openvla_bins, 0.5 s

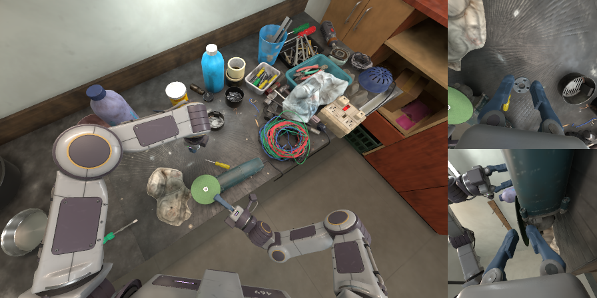R -20 174 599, -79 -59 18, -3 34 94, 13. L -108 -15 641, -13 30 94, 34 -88 33, 27. Base. Camera 690, 0 -36 -93

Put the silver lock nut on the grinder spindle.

128 128 128 128 128 128 46 146 186 84 129 104 65 0 128 128 128
